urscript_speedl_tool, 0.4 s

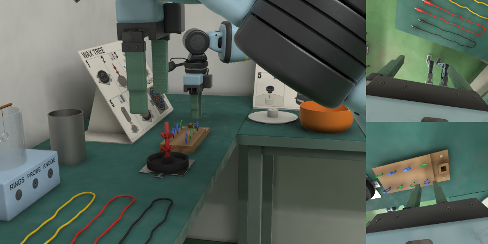R 31 339 1375, -1 100 0, 26 0 97, 31. L -45 124 616, 0 100 0, 17 0 99, 110. Base. Camera 416, -1 26 97, 100 2 0

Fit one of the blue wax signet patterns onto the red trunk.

speedl(in_tool([0.000, 0.000, 0.030, 0.00, 0.00, 0.00]), a=5) # right
rq_move(184) # right
speedl(in_tool([0.000, 0.000, 0.000, 0.00, 0.00, 0.00]), a=5) # left
rq_move(0) # left
set_base([0.000, 0.000, 0.000])
